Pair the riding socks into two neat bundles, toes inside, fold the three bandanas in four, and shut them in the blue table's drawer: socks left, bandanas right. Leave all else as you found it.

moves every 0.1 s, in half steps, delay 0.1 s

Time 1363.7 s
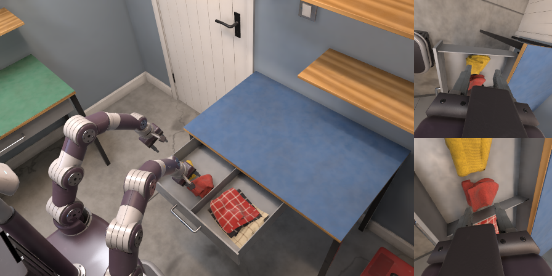C550 R453830467529591529564459565052e422733398 L416811503522595522567469567052e370716445

R494436473
R492450453
R491466437
R490480427
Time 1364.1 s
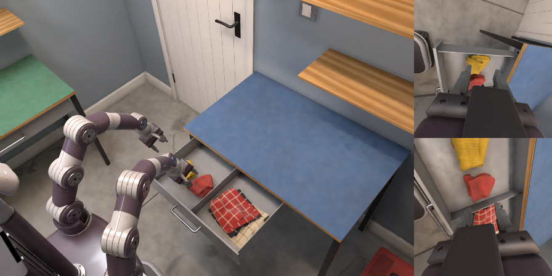C550 R451820460529591529564459565052e421725391 L416811503522595522567469567052e370716445

R490490427
R493498439
R496500455
R497500476
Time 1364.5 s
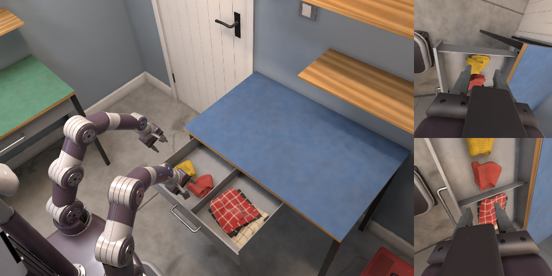C550 R450818445529591529564459565052e419717380 L416811503522595522567469567052e370716445

R498500491500500500500
hold
hold
R489500483497500503494
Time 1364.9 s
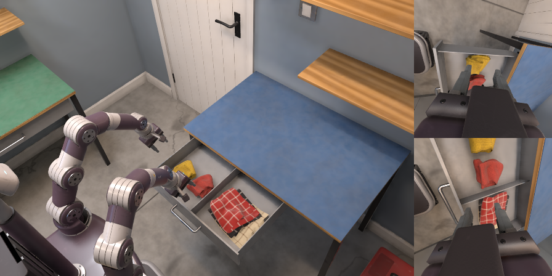C550 R450818444529591529564459565052e419717380 L416811503522595522567469567052e370716445

R479500468494500505483
R469502458493500510500
R464508449490500512489
R464512449487500512500
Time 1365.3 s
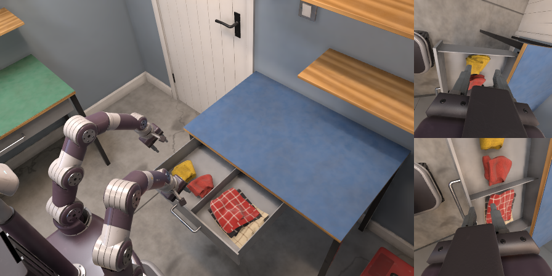C550 R444819436523594524567467567024e417714376 L416811503522595522567469567052e370716445

R465516450487500512490
R471520456488500511500
R476522459488500511496
R479530462490500512500
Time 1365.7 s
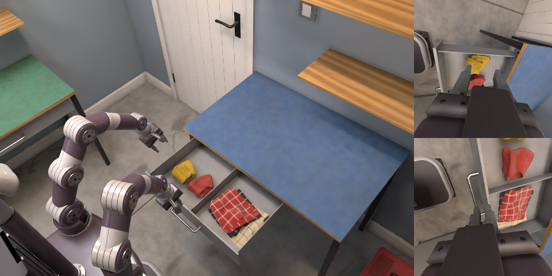C550 R437823427515598515569479569009e417713375 L416811503522595522567469567052e370716445

R482538465491500511497
R484548468491500508500
R487554474491500508495
R489556483494500508500
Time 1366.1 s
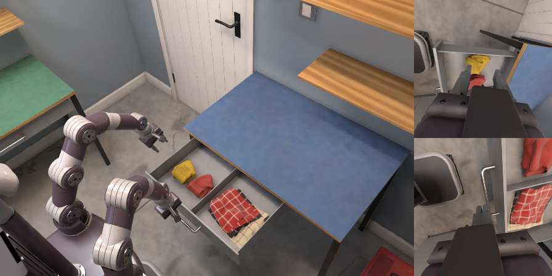C550 R434834420508599508570488570000e419717380 L416811503522595522567469567052e370716445

R493554490495500507500
R499552496496500504500
R503552500497500503500
R506550503
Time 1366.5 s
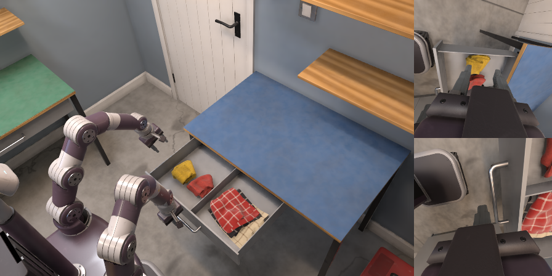C550 R434846419505600504570494571000e422726388 L416811503522595522567469567052e370716445

R506544503499500501500
R504532504
R504520504
R503510503
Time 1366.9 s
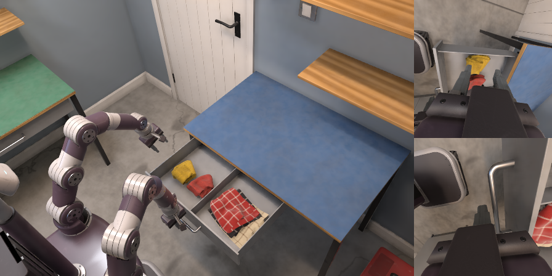C550 R435854421504600503571495571000e425732393 L416811503522595522567469567052e370716445

R501502499
hold
hold
R504498504
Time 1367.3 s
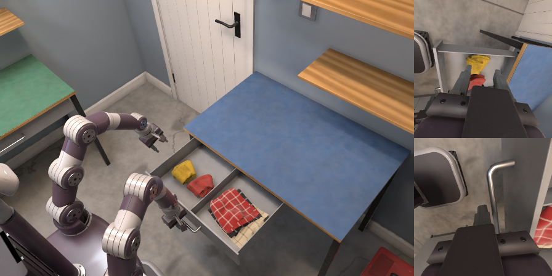C550 R435854421504600504570495571000e425732393 L416811503522595522567469567052e370716445

R509498510501502501500
R515498516
R522498521503500497500
R524498524504500496500
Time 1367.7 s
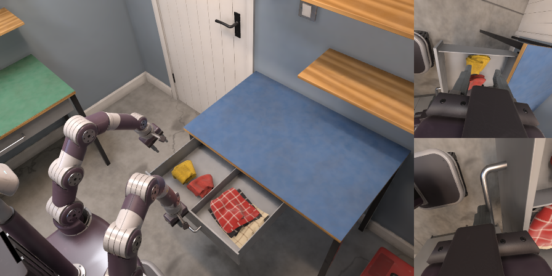C550 R438854424504600504571494570000e426733394 L416811503522595522567469567052e370716445

R524498524504500496500
R523498522504500496500
R523498522504500496500
R523498522504500496500
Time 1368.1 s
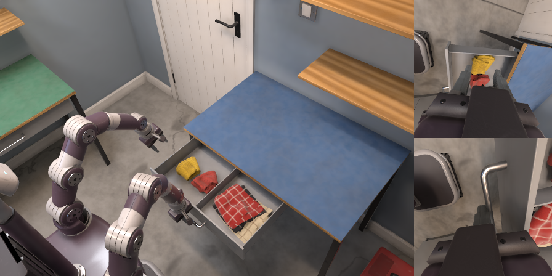C550 R443854428506600506571491570000e428735395 L416811503522595522567469567052e370716445

R524498524504500496500
R523498522506500497500
R523500522506500497500
R525500521506500495500
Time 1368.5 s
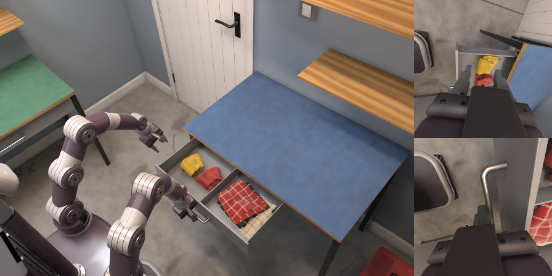C550 R448855434509599510570487570000e430737396 L416811503522595522567469567052e370716445

R526500522506500495500
R525498521506502495500
R523498522507502493500
R524498524507500493500
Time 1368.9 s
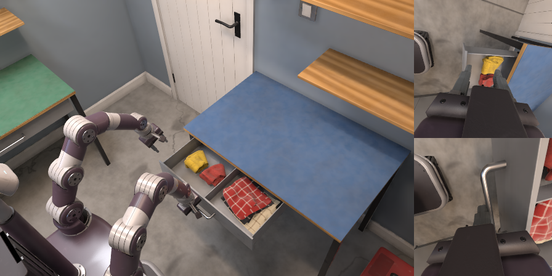C550 R453855439513598513570482569000e432739397 L416811503522595522567469567052e370716445

R524500524506500495500
R524500524506500495500
R523498522507500493500
R525498521507500493500
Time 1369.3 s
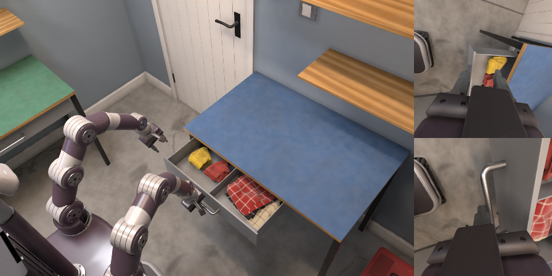C550 R459855445517597518569475568000e433742398 L416811503522595522567469567052e370716445

R525498521505500493500
R525498521506500492500
R523498522507500493500
R523500522507500493500
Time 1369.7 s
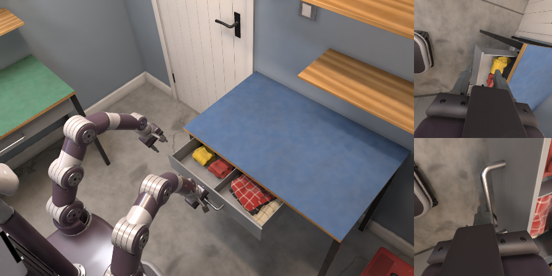C550 R464855450522595522567469567000e434744399 L416811503522595522567469567052e370716445

R524500524509500492500
R526500522509500492500
R526498522509500492500
R525498521509500492500
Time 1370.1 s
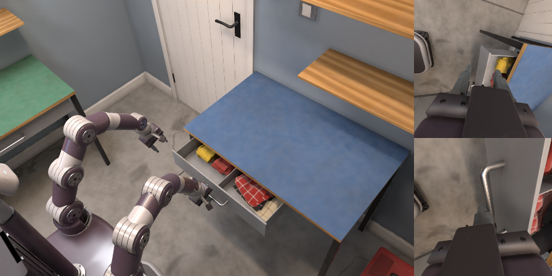C550 R469856455528592528565461565000e435748399 L416811503522595522567469567052e370716445

R523498522509500492500
R523498522509500492500
R524498524509500492500
R524498524509500492500
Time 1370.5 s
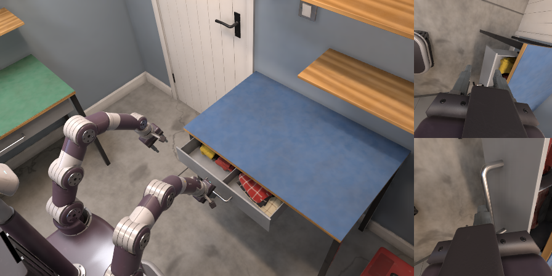C550 R475856460533588534563453562000e436753399 L416811503522595522567469567052e370716445

R525498521509500492500
R525498521509500489500
R525498521509502489500
R523498522509500492500
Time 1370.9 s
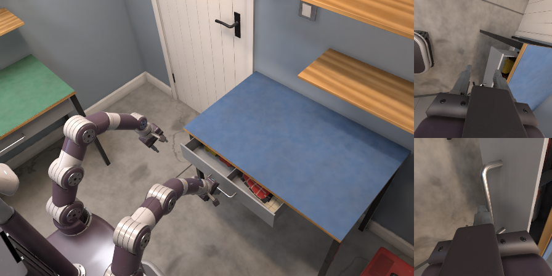C550 R480856465539583539559445559000e436759398 L416811503522595522567469567052e370716445

R524498524509500492500
R524498524510500491500
R525498521510500491500
R525498521509500492500
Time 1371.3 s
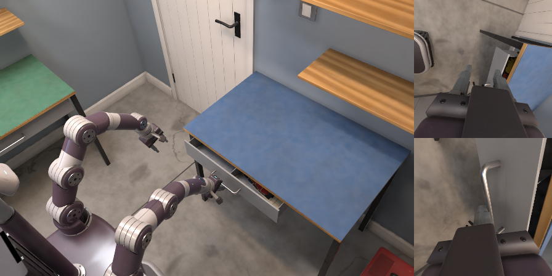C550 R485856471544578544556437555000e436766397 L416811503522595522567469567052e370716445

R523498522509500492500
R522498521509500492500
R519498518507500493500
R514498512506500495500
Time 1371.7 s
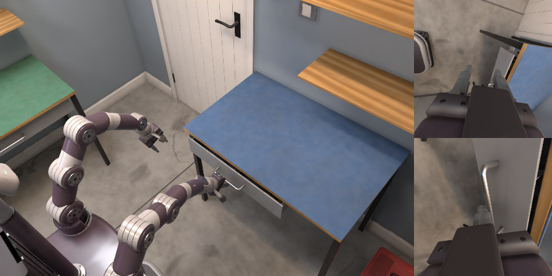C550 R490856475548573549552432551000e437773397 L416811503522595522567469567052e370716445

R510496507504500496500
hold
R501496501
hold
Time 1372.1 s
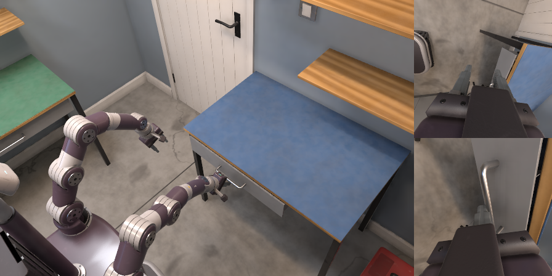C550 R491856477550571550551430550000e437775397 L416811503522595522567469567052e369716445

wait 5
R501496501501500499500
R503496503
R504496504
R504496504501500499500
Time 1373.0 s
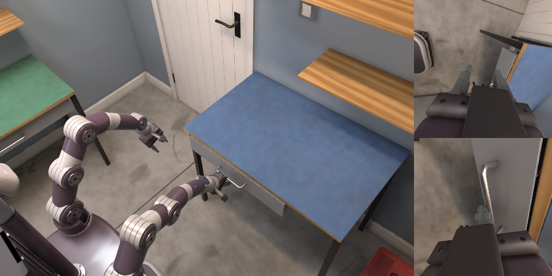C550 R492856477550571550551429550000e437776397 L416811503522595522567469567052e369716444

R504496504
R504496504
R504496504
R504496504501500499500
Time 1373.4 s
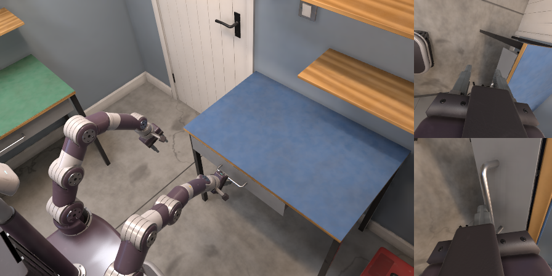C550 R493856478550571550550429550000e438776398 L416811503522595522567469567052e369716444

R504496504
R504496504
R504496504501500499500
R504496504
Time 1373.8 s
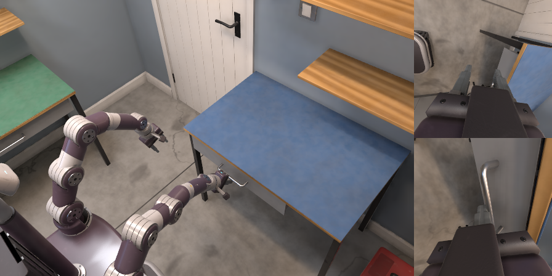C550 R494856479551570550550429549000e438777399 L416811503522595522567469567052e369716444

R504496504
R504496504
R504496504501500499500
R504496504
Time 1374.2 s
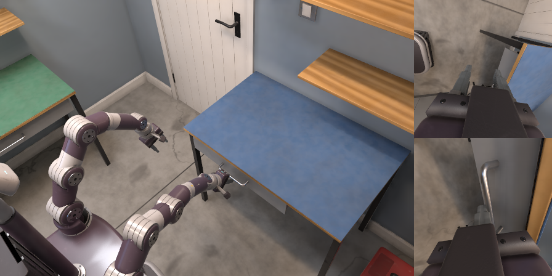C550 R495856481551570550550428549000e439778400 L416811503522595522567469567052e369716444

R504496504
R504496504
R504494504501500499500
R504494504
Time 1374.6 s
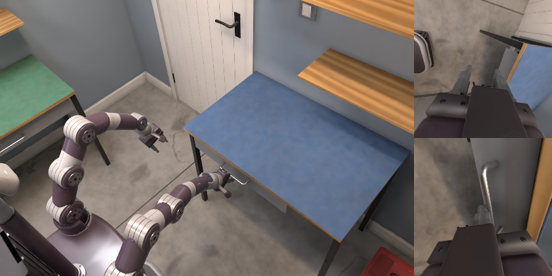C550 R496856482551570550549428549000e439779401 L416811503522595522567469567052e369716444

R504494504
R504494504
R504494504504500499500
R504494504
